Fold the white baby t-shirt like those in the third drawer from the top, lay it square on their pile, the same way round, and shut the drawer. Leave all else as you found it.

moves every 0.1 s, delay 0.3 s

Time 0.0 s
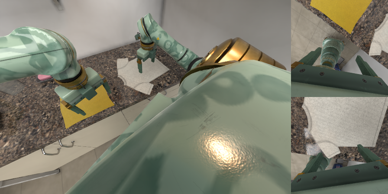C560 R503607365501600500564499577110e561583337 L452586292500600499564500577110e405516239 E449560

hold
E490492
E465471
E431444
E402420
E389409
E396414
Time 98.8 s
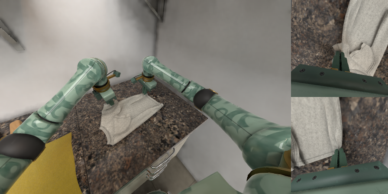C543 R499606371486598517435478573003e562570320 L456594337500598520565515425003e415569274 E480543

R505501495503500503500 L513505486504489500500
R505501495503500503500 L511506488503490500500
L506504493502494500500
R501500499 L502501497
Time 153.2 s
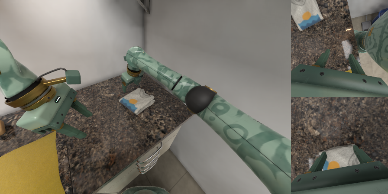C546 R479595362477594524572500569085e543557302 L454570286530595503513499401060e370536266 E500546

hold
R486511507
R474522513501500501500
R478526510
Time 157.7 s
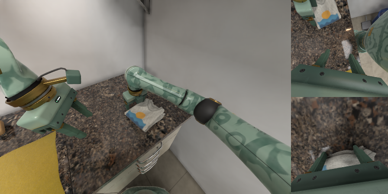C546 R486609337492599512583500556085e553569299 L454570286530595503513499401060e370536266 E500546

R506500492498504499500
R505500491498504499500
R505500491498504499500
R506500492499503499500
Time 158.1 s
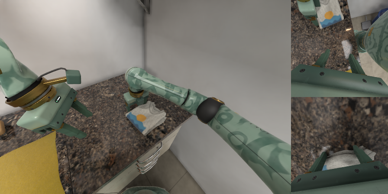C546 R489609334494599510586500551085e555569300 L454570286530595503513499401060e370536266 E500546

R505500493499502499500
R504499493499502499500
R504499493498501499500
R504500493498501500500
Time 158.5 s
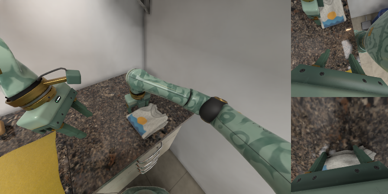C546 R491610330496600508589500546085e558568300 L454570286530595503513499401060e370536266 E500546

R505500493
R504500493499501499500
hold
hold
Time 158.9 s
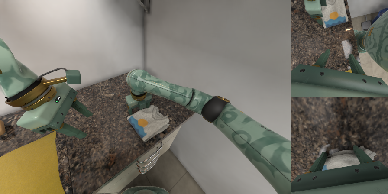C546 R493610328497600506590500544085e560568300 L454570286530595503513499401060e370536266 E500546

hold
hold
R502499497
R504499495
R505500494
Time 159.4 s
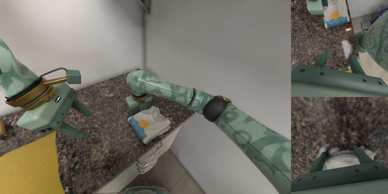C546 R493610326498600505590500544085e561567300 L454570286530595503513499401060e370536266 E500546

R505500494500500501500
R504500494
R504499495
R504499494
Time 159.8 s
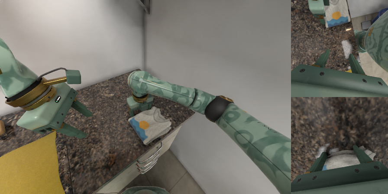C546 R495609325498600505590500544085e562567300 L454570286530595503513499401060e370536266 E500546

R504500494
R505500494
R505500494500501500500
R505499494
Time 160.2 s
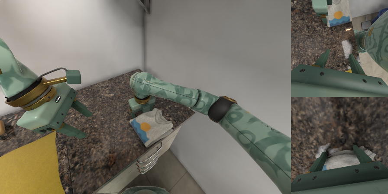C546 R496609322497600505590501544085e565567300 L454570286530595503513499401060e370536266 E500546

R504499494
R504499494
R504500494
R504500494
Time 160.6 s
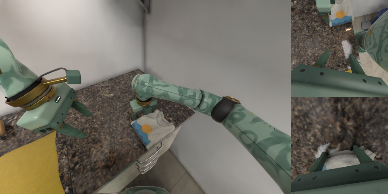C546 R498610320497600505590501543085e568567300 L454570286530595503513499401060e370536266 E500546

R504500494
R504499494
R504500494
R503500496
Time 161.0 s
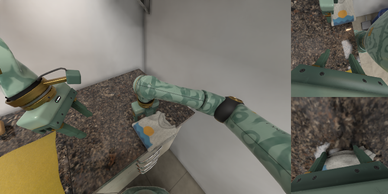C546 R500610318497600505590500543085e570567299 L454570286530595503513499401060e370536266 E500546

hold
hold
hold
hold
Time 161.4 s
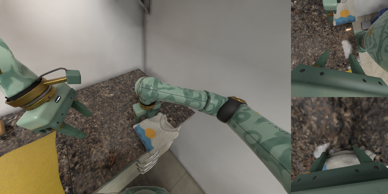C546 R501610316497600505590500543085e572567299 L454570286530595503513499401060e370536266 E500546

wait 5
R499491501501500500500 L495493509502500497500
R498482502 L491487519504500494500
R497477503501500500500e497486505 L488485523505500493500
R497478503502500500500 L488485523505500494500
R496479502505501502500 L488485523505500494500
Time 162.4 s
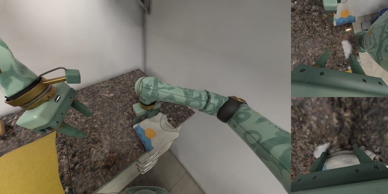C546 R501608316497600506590500543085e571566299 L453569288531595504513500401060e370537265 E500546

R494479501508503504500 L489485523505500493500
R493480501509504504500 L489485522505500493500
R492480502509503504500 L489484522505500494500
R492479502509503504500 L488484523505499494500
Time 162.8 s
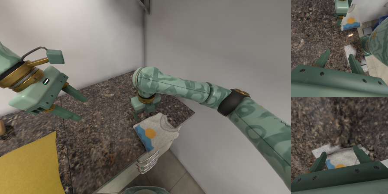C546 R500599317496599510591500542085e571560302 L448563298540591510513505401060e367538259 E500546

R493480502508503504500 L489486521505499494500
R496487500505502503500 L493491513504500496500
R499495500502501501500
Re499503500 L500499500
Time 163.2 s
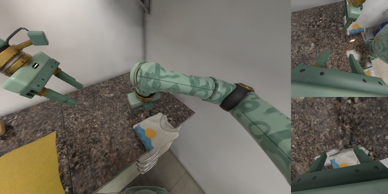C546 R497591318491597523593500538085e570555303 L444556308549586516514511402060e366538257 E500546

hold
hold
R500500499
R500500499 B497502501
